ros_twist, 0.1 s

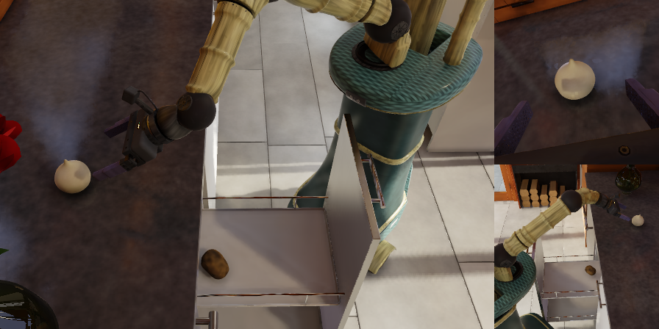R 791 -186 522, 61 -61 -51, -71 -71 0, 110. Camera 1060 467 1218, -48 -46 -75, -69 72 1

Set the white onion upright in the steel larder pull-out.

twist: {linear: {x: 0.046, y: -0.041, z: 0.003}, angular: {x: 0.01, y: -0.02, z: 0.03}}
gripper: {position: 0.110}
